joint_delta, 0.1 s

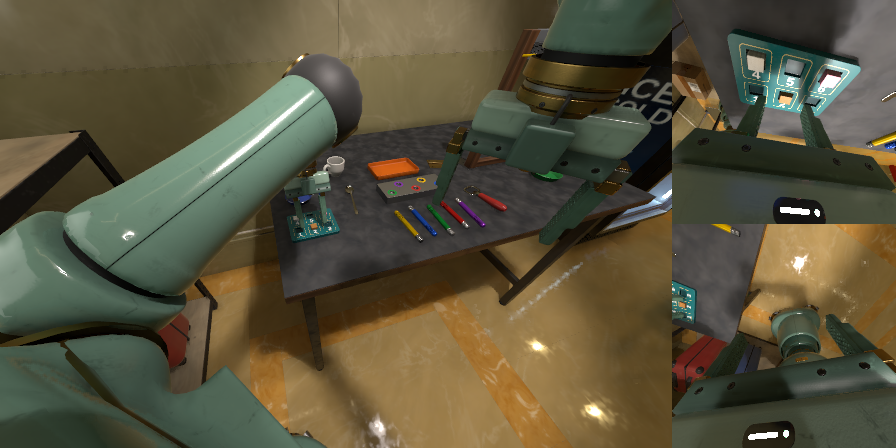R joints 134 9 -92 85 -100 116 -142, 475 14 1060, 0 0 -100, 0 -100 0, 110. L joints 123 -8 130 81 -88 -102 26, 517 348 834, -26 -35 -90, 79 -61 2, 49. Torso joints 202. Camera 197 48 1238, 59 42 -69, 58 -82 0

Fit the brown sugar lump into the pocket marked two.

L529502493496492468526519
